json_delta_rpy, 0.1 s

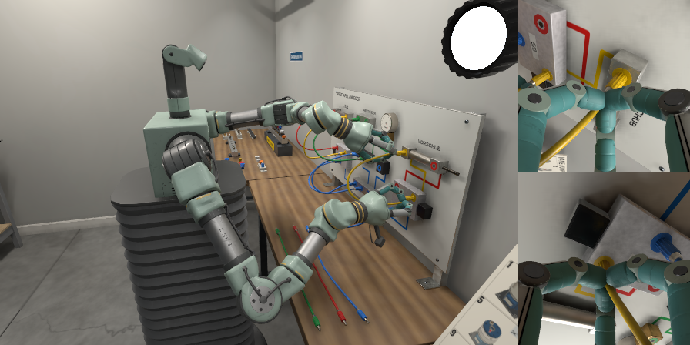R 631 -283 218, 99 13 0, -13 99 0, 0, tips 0 -5 131, 8 6 130, -8 6 130. L 618 -210 341, 85 -25 -46, 50 63 60, 0, tips 0 8 136, 7 -2 135, -7 -2 135. Base. Camera 95 -955 610, 16 92 -35, 98 -18 -4

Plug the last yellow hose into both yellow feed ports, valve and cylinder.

{"right": {"position": {"x": -0.2, "y": 0.4, "z": 0.5}, "grip": 0.15}, "left": {"position": {"x": -0.6, "y": 0.2, "z": 0.4}, "grip": 0.21}, "base": {"forward": -0.4, "left": 0.0, "turn_left": 0.0}}
